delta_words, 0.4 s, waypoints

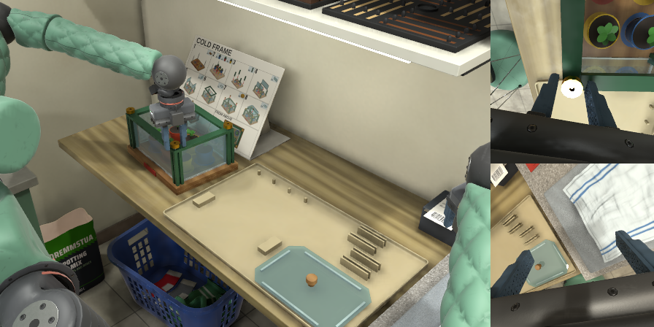R 379 612 675, 15 94 31, 39 23 -89, 110. L -195 762 1263, 0 100 -1, 90 1 43, 36. Base. Camera 920, 0 55 84, 100 0 0

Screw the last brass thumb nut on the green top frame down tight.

R right 0 L up 1 ccw 29 B500500500
